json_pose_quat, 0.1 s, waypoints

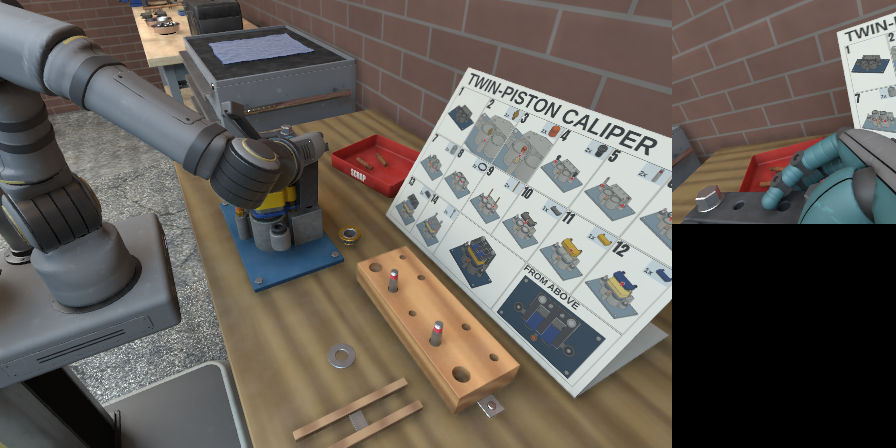R 435 -73 175, 6 90 -43, 100 -6 2, 17, tips 1 23 103, 19 43 101, 2 62 107. Base. Camera 252 -620 457, 33 72 -62, 90 -44 -3
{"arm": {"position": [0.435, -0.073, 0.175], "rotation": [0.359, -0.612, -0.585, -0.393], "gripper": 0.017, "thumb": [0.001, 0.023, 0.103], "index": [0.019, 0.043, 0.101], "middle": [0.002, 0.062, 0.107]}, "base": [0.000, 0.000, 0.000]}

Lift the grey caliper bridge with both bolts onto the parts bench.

{"arm": {"position": [0.432, -0.074, 0.174], "rotation": [0.359, -0.603, -0.587, -0.404], "gripper": 0.002, "thumb": [0.018, 0.055, 0.089], "index": [0.019, 0.043, 0.102], "middle": [0.004, 0.035, 0.094]}, "base": [0.000, 0.000, 0.001]}
